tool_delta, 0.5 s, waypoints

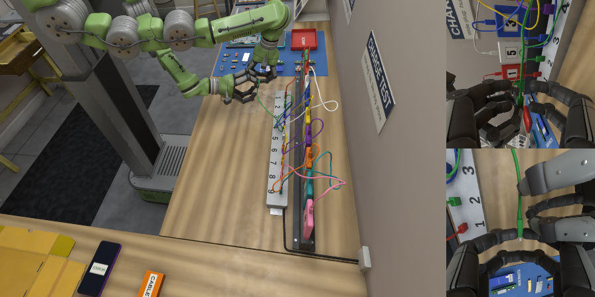R 53 643 830, -24 97 4, -95 -24 18, 2, tips 19 -9 130, 18 9 131, -18 5 128, -18 -5 129. L 43 634 776, 97 22 10, -23 97 3, 24, tips 18 20 131, 18 -20 131, -18 -20 131, -18 20 130. Base. Camera 756, -11 78 61, 99 14 0

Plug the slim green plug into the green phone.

R500500500500500500498t500521483i500468470m500472474r500528473 L500500516500500500500t500499499i500500500m500500500r500500500 B500500500
